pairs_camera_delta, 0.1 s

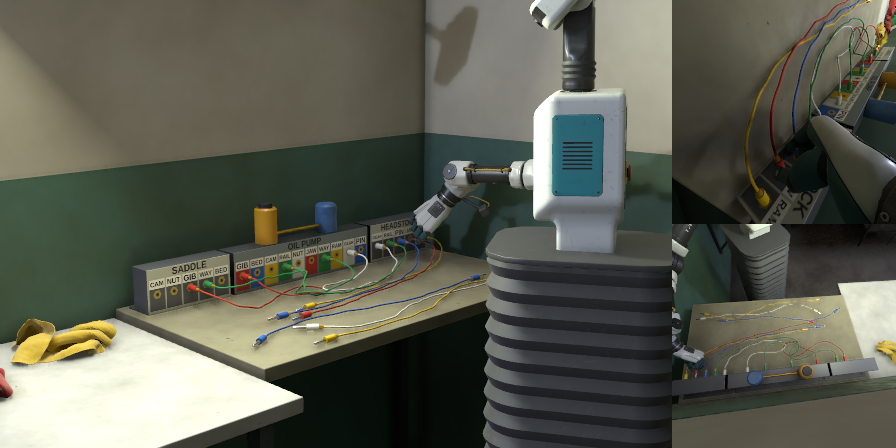R 244 41 2657, -27 55 79, -65 50 -57, 1, tips 15 36 125, 15 60 127, 7 44 66, -10 42 59, -22 41 53. Base. Camera 1442, -1 -98 -20

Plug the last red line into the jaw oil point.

position x=+1 y=-1 z=+0 grip=-1 thumb thumb_x=+0 thumb_y=+7 thumb_z=-2 index index_x=+1 index_y=-9 index_z=-2 middle middle_x=+0 middle_y=+0 middle_z=+1 ring ring_x=+0 ring_y=+0 ring_z=+0 little little_x=+1 little_y=+0 little_z=+0 | base forward=+0 left=+0 turn_left=+0.0
